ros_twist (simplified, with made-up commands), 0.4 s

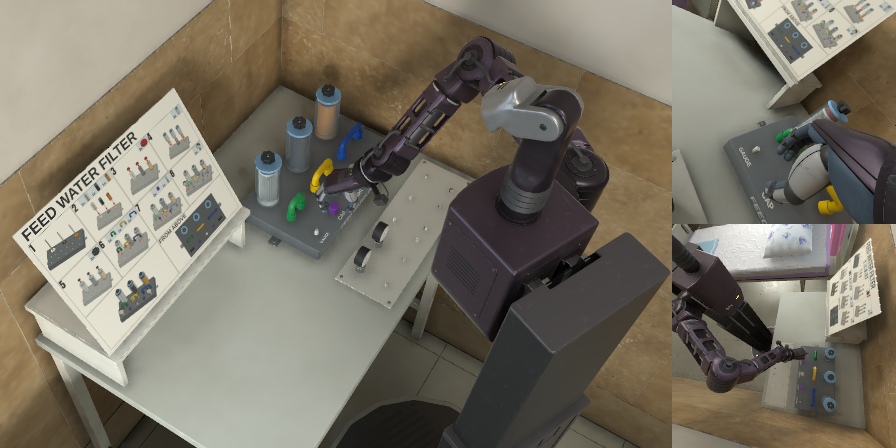R 475 -15 100, 1 0 -100, 68 73 0, 35, tips 12 15 104, 20 63 105, 5 63 105, -8 33 55, -18 33 50. Base. Camera -347 673 1475, 46 -39 -80, -57 -82 7

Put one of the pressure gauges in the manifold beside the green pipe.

twist: {linear: {x: -0.175, y: 0.009, z: 0.040}, angular: {x: 0.00, y: 0.02, z: -0.66}}
gripper: {position: 0.035}
thumb: {thumb_x: 0.000, thumb_y: 0.000, thumb_z: 0.000}
index: {index_x: 0.000, index_y: 0.000, index_z: 0.000}
middle: {middle_x: 0.000, middle_y: 0.000, middle_z: 0.000}
ring: {ring_x: 0.000, ring_y: 0.000, ring_z: 0.000}
little: {little_x: 0.000, little_y: 0.000, little_z: 0.000}
cmd_vel: {linear: {x: 0.000, y: 0.000}, angular: {z: 0.000}}
